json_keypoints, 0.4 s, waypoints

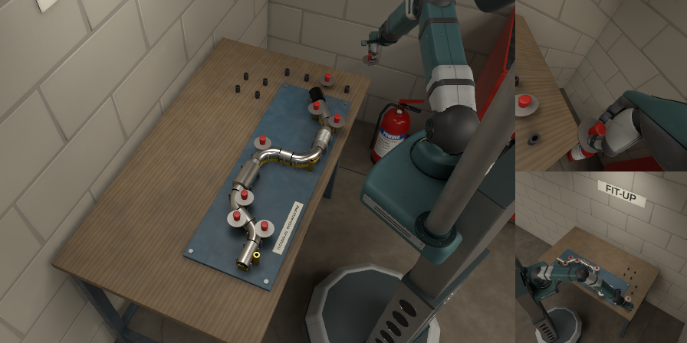R 600 -436 1003, 0 0 -100, 76 -65 0, 8, tips 16 30 124, 17 61 126, 7 45 63. Base. Camera -205 808 2162, 46 -39 -80, -65 -76 0
{"arm": {"points": [599.5, -436.0, 1122.7, 589.3, -427.3, 1002.6, 610.6, -445.2, 1002.8], "thumb": [16.0, 30.0, 123.8], "index": [16.6, 60.5, 125.9], "middle": [6.5, 45.1, 62.6]}, "base": [0.0, 0.0, 0.000]}

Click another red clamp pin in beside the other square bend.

{"arm": {"points": [545.9, -288.3, 1122.7, 537.5, -283.4, 1002.7, 554.5, -294.0, 1002.8], "thumb": [16.7, 44.2, 119.6], "index": [17.9, 45.3, 120.0], "middle": [6.5, 44.6, 63.3]}}
